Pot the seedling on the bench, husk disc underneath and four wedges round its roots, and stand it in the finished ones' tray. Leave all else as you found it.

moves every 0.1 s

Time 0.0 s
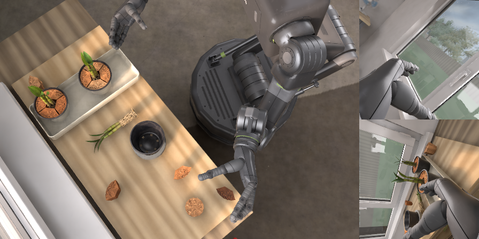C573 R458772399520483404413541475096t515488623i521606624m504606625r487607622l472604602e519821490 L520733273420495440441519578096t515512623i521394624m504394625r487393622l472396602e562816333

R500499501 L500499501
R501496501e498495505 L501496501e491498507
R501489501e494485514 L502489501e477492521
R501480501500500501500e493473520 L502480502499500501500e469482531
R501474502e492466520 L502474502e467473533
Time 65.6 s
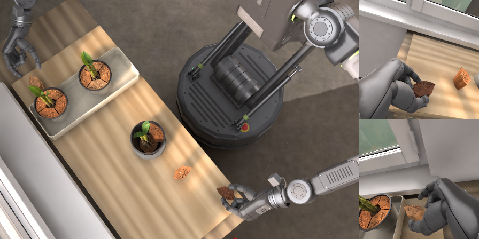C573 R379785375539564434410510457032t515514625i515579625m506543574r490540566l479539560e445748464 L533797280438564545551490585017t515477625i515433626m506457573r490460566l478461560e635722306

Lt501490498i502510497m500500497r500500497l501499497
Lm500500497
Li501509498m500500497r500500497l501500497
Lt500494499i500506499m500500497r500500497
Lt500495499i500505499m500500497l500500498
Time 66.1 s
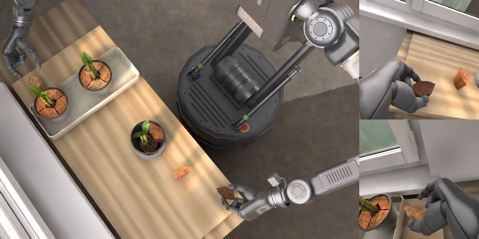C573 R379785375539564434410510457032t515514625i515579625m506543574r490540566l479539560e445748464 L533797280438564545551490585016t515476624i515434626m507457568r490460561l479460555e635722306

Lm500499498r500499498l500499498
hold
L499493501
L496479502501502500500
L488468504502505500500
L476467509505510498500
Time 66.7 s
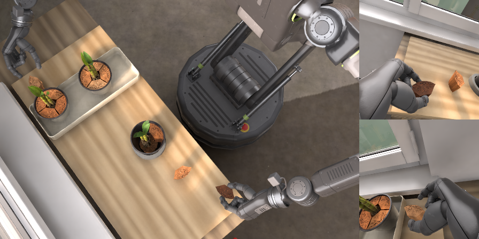C573 R379785375539564434410510457032t515514625i515579625m506543574r490540566l479539560e445748464 L531790280439564548554489583016t515476624i515434626m507456567r490459560l479459554e635720307

L463472513507514496500i501506499m500500501l500500501
L453477512506515495500
L447481512506514496500
L444483512505511497500
L443485512504509497500
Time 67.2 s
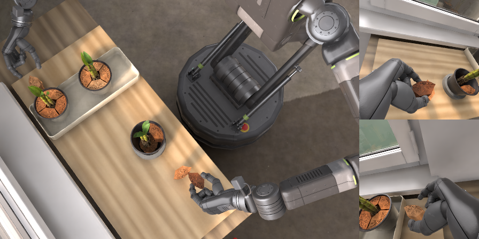C573 R379785375539564434410510457032t515514625i515579625m506543574r490540566l479539560e445748464 L508779287458561568571476566016t515476624i515434626m507456568r490459560l478459555e618730299

L444487511503508497500
L444488511503508497500
L442489511503507497500
L443490511503506497500e435501498
L444490513503506497500
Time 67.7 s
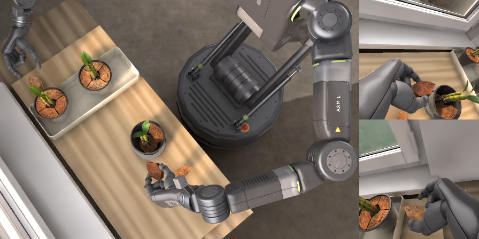C573 R379785375539564434410510457032t515514625i515579625m506543574r490540566l479539560e445748465 L478773293472558576578467554016t515476624i515434626m507456568r490459560l478459555e586735295

L447489518502505497500
L455490527501502496500t501493499i501507498
L469493533499499496500m500500499r500499499l501500499
L491500533498498498500t500495499i500506499
L509506530499497499500e515498496
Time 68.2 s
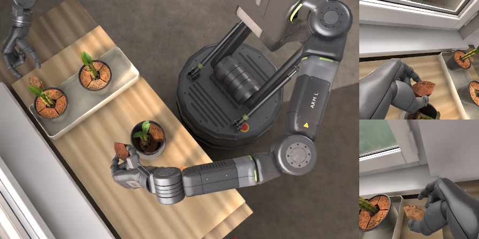C573 R379786376539564434410510457032t515514625i515579625m506543574r490540566l479539560e445748465 L458770307478559578577462551016t515476624i515434626m507456567r490458559l479459554e566733298

L517510521r500500501
L515509513500499500500t501495499m500500501l500500501
L509506506
L503501502
hold
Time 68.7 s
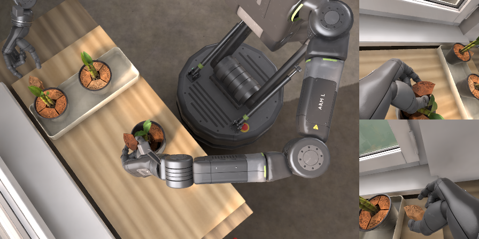C573 R379785376539564434410510457032t515514625i515579625m506543574r490540566l479539560e445748465 L464774313476559577576462553016t515476624i515434626m507456567r490458560l478459555e573734296

hold
hold
hold
L502499500
L502499499
hold
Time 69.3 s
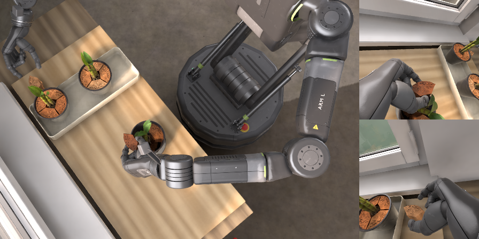C573 R379785376539564434410510457032t515514625i515579625m506543574r490540566l479539560e445748465 L464774313477559577576462552016t515476624i515434626m507456567r490458560l478459555e573734296

hold
hold
L501506501500501500500
L501512502500502500500
L502514502
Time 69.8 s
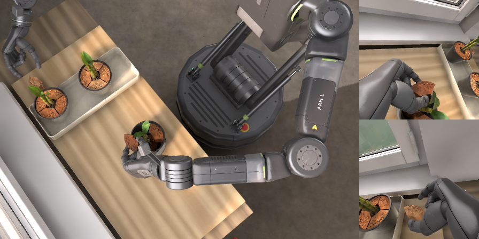C573 R379785376539564434410510457032t515514625i515579625m506543574r490540566l479539560e445748465 L464777313478559578577461551016t515476624i515434626m507456567r490458560l478459555e573735297

L503511502
L504511503
L504510503t499495499
Lt498494499i501507498
L502503502t497493499i501508498m500500499r500500499l500500499
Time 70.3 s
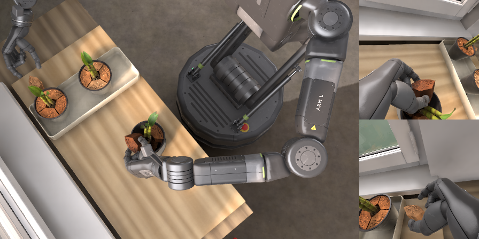C573 R379785376539564434410510457032t515514625i515579625m506543574r490540566l479539560e445748465 L465782314478559578577462551017t517476624i515433626m507456567r490458560l478459555e574738297

Lt497491498i501510497m500500498r500500498l500500498
Lt497490498i502510497m500500497r500499497
Li502511497l500499498
Lt499495499i501506499m500500499r500500499l500500499
L501501501t500501500i499500500m500500502r500501502l500500501
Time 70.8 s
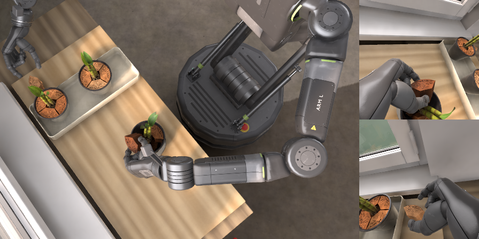C573 R379785376539564434410510457032t515514625i515579625m506543574r490540566l479539560e445748465 L465782314478559578577461551016t517476624i515434626m507456564r490458557l478459552e574738297

Li500499500
L501500500t499502500i500499500
Lt499502500i500498500
Lt500503500i500498500
Lt499506500i500492500m500500502r500500502l500500502
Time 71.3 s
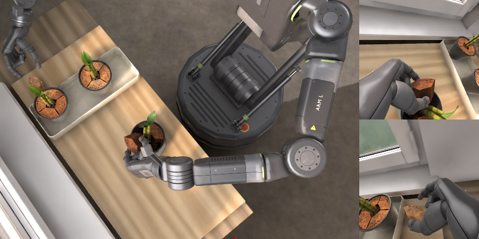C573 R379785376539564434410510457032t515514625i515579625m506543574r490540566l479539560e445748465 L465782314478559578577461551021t517479624i515430626m507456567r490459559l478459554e573738297

Lt499504500r500500503
Lt499501500i500496500m500500506r500500503l501502503
Ll501502503
Lt499499500m499500504r500500502l501501503
L499499500m499500502r500500502
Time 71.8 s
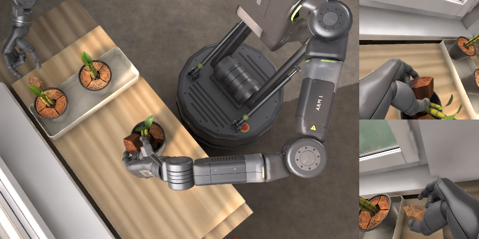C573 R379785376539564434410510457032t515514625i515579625m506543574r490540566l479539560e445748465 L465782314478559578577461551027t516482624i515424626m507456573r490459563l479461558e573738297

L499499499l500500502
Lm500500501r500501502
hold
hold
L500499499505500498500t500499500i500503500
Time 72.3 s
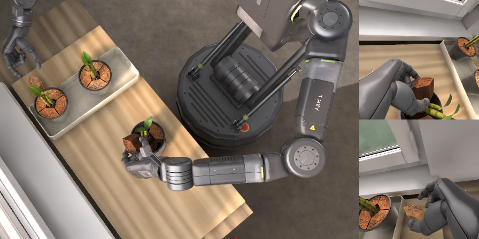C573 R379785376539564434410510457032t515514625i515579625m506543574r490540566l479539560e445748465 L465782313478559578577461551027t515482624i515424626m506456574r490460566l479461560e573738297

L499500498511500495500t500495499i500507499m500500499r500500499l500500499
L499500498514500494500t500498500i500504500m500500501r499500500l501500500
L499499498514500495500t500498500i500503499m500500501
L499499498515500495500t500495500i501507499m500500499r500500499l500500499
L499500498515500494500t500499500i500502500m500499500r500500501l499500500
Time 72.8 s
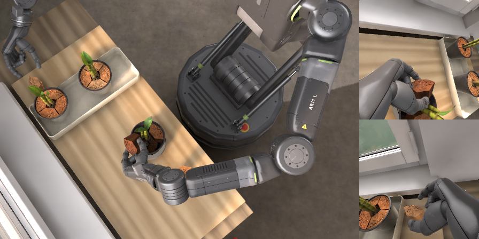C573 R379785375539564434410510457032t515514625i515579625m506543574r490540566l479539560e445748465 L464782313483541589572444540020t515478624i515430625m506457574r490460565l479461559e566741300

L500500499513500494500t500496499i500504499m500500499r500500499l500500499
L500500499511500496500t500501500i500497500m500500501r500500501l501500501
L500500499507500498500i500497500
L501499500i500496501
Li500499500
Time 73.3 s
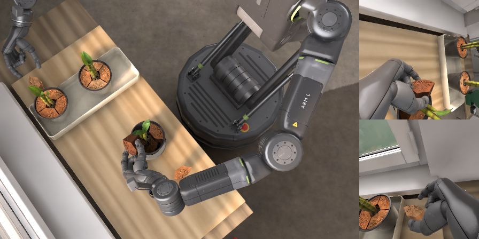C573 R379785376539564434410510457032t515514625i515579625m506543574r490540566l479539560e445748465 L463782312485527595568433530020t515478624i515429625m506457574r490460566l479461560e561743303

hold
hold
hold
Lt500495500i499503500
hold
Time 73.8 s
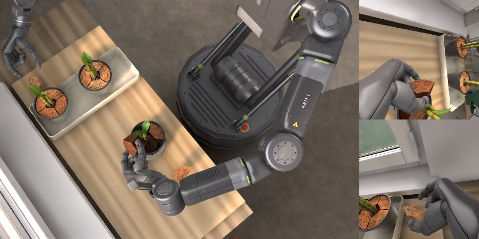C573 R379785376539564434410510457032t515514625i515579625m506543574r490540566l479539560e445748465 L463782312485527595568434530019t515477624i515429625m506457574r490460566l479461560e561743302

Li500504500
Lt500501500i501500500
Lt500497499i501504499m500500499r500500499l500500499
Lt501492498i501508498m500500497r500500497l500500497
Lt501490498i501509498
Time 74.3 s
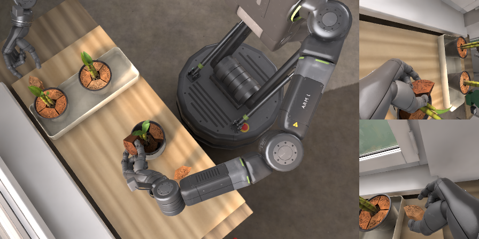C573 R379785376539564434410510457032t515514625i515579625m506543574r490540566l479539560e445748465 L463782312485527595568434530015t515474624i516431625m506457573r490460565l479461559e561743302

Lm500500497r500500497l501500497
Lm500500497r500500497l501499497
Lm500500497r500500497
Lm500500497r500500497l500500498
Lm500500497r500499497l500500498
hold
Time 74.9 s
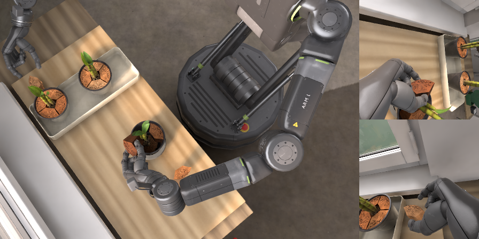C573 R379785376539564434410510457032t515514625i515579625m506543574r490540566l479539560e445748465 L463782312485527595568434530014t515473624i516431625m506456566r490460559l479460553e561743302

Lm500500497r500499498l500499498
hold
Lm500499498r500499498
hold
Lm500499499r499499499l500499499
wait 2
L501494500495499502500
L502489500490498504500e513490491
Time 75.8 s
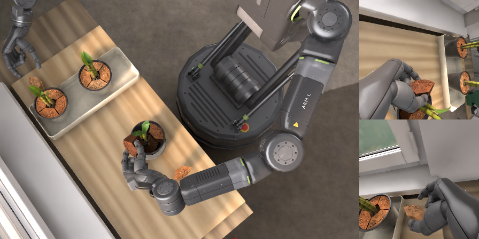C573 R379785376539564434410510457032t515514625i515579625m506543574r490540566l479539560e445748465 L463781312484529594569435532015t515473624i516431625m506455563r490458556l478458551e562742302

L502486500487498506500e517488490
L502487501487498507500e516490491
L502489502487499508500
L502491502487500509500
L502492503487500509500
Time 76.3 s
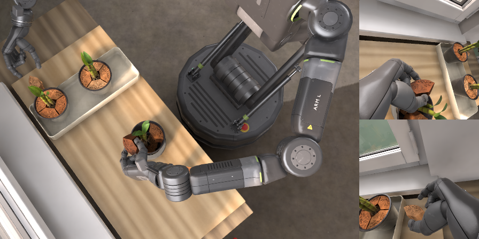C573 R379785376539564434410510457032t515514625i515579625m506543574r490540566l479539560e445748465 L463776312477548585575454547015t515473624i516431625m506455563r490458556l478458551e571738297

L502493503487500509500
L503494502489500508500
L502494502491500506500
L502496501495500503500
hold
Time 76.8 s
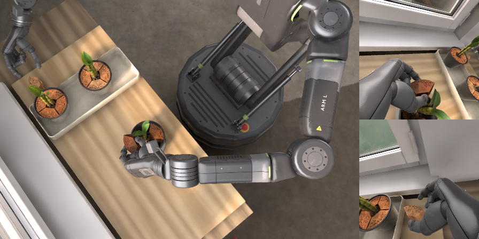C573 R379785376539564434410510457032t515514625i515579625m506543574r490540566l479539560e445748465 L464774313471559575580472553015t515473624i516431625m506455563r490458556l478458551e577736296

hold
hold
L501500503494499499500
L501500505487498498500
L501499507484497497500
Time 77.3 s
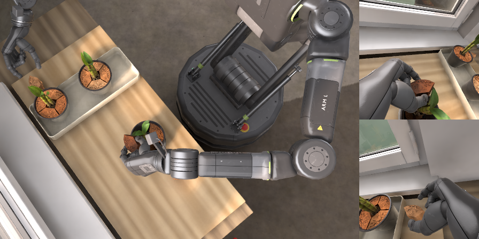C573 R379785375539564434410510457032t515514625i515579625m506543574r490540566l479539560e445748465 L464775313471568567578477558015t515473624i516431625m506455563r490458556l478458551e577734295

L502500507483496497500
L502504506486496498500e497488498
L503507505490498500500
L504509504494499501500
L505510503496500502500
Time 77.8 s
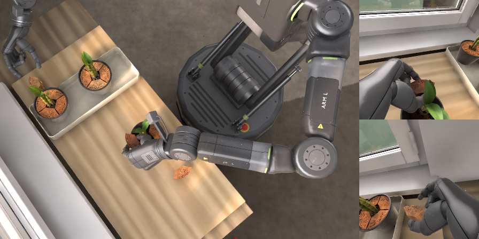C573 R379785376539564434410510457032t515514625i515579625m506543574r490540566l479539560e445748465 L465779315469580551575488565015t515473624i516431625m506455563r490458556l478458551e577730294

L504510502499500501500
L503510502501500499500
L502508502502500498500
L502507502502500498500
L502504501501500498500
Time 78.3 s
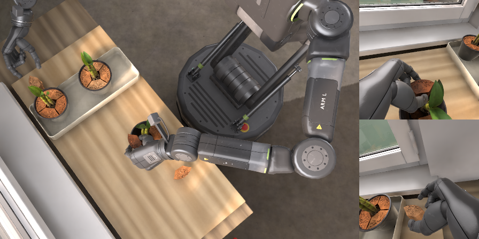C573 R379785376539564434410510457032t515514625i515579625m506543574r490540566l479539560e445748465 L466784316470580553575485565015t515473624i516431625m506455563r490458556l478458551e577732295

hold
hold
hold
L501499500t500494499i500506499r500499500
L500499500t500498500i500502500
L499499499t500501500i500499500r500501500
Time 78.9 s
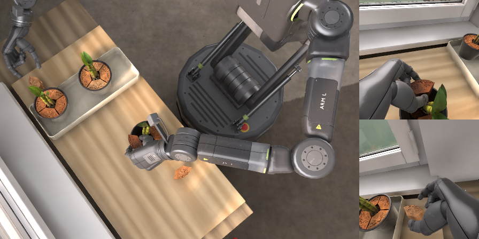C573 R379785376539564434410510457032t515514625i515579625m506543574r490540566l479539560e445748465 L466784316471580553575485565016t515474624i515431625m506455563r490457556l478458551e576732295

L499499499t500501500r500501500
L499499499t500502500i500498500
Lt500502500i500497500
Lt500506500i500495500m500500502r500500501l500501501
Lt500507500i500497500m500501505r500502503
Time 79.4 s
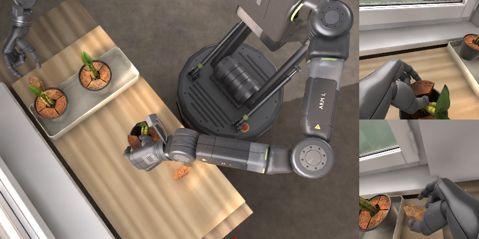C573 R379785376539564434410510457032t515514625i515579625m506543574r490540566l479539560e445748465 L465784316471580553575485565022t515478624i515427625m506455563r490458557l478459551e576732295

L501499500t500505500i500498500m500500506r500501506l501502505
Lt500502500m500500506l501501504
Lm500500506r500500503l501502503
Li499499500r500500502l501501503
Lm500501503r500500502
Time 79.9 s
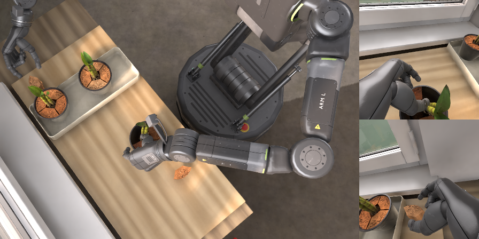C573 R379785376539564434410510457032t515514625i515579625m506543574r490540566l479539560e445748465 L465784316471580553575485565027t515482624i515425625m506456573r490460563l479461556e576732295

Li500499500r500500502
Lr500500502l500500501
L500499500500500498500r500500502l500500501
L496500499499501492500
L493500499498502486500l500499501
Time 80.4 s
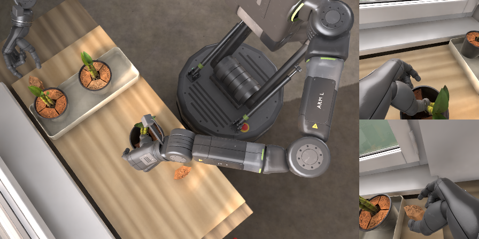C573 R379785376539564434410510457032t515514625i515579625m506543574r490540566l479539560e445748465 L464785315477582552574480564027t515482624i515424625m506457574r490460566l479462559e573731295

L491500499497502483500
L492501499497502481500
L492502499497503481500
L493503500497503482500
L494506501497502485500
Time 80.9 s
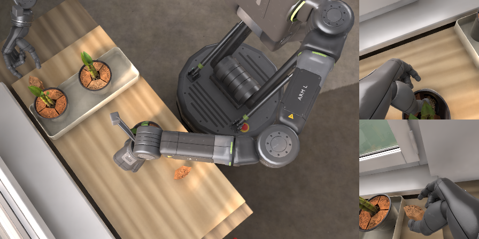C573 R379785376539564434410510457032t515514625i515579625m506543574r490540566l479539560e445748465 L461787315508587548567459563027t515482624i515424625m506457574r490460566l479461559e555726301

L497509501498501488500
L499511500e483501509
L501510498e495502503
L504507494e501502500
L506504491
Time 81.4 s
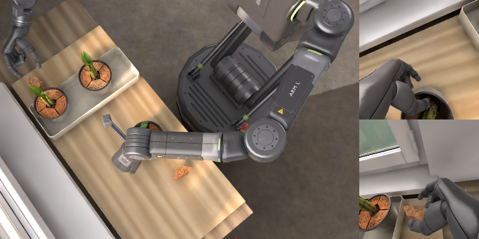C573 R379785376539564434410510457032t515514625i515579625m506543574r490540566l479539560e445748465 L461792313515587547564455563027t515482624i515424625m506457574r490460566l479461559e548726304

L507501491
L508502492
L509501493
L509501494
L510501495
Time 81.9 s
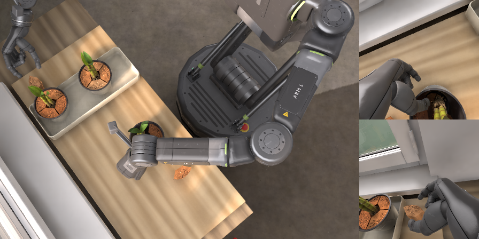C573 R379785376539564434410510457032t515514625i515579625m506543574r490540566l479539560e445748465 L464793309515587547564455563027t515482624i515424625m506457574r490460566l479461559e552727302

L508499496
L503494498
L499487499
L498480498
L500477497501500502500
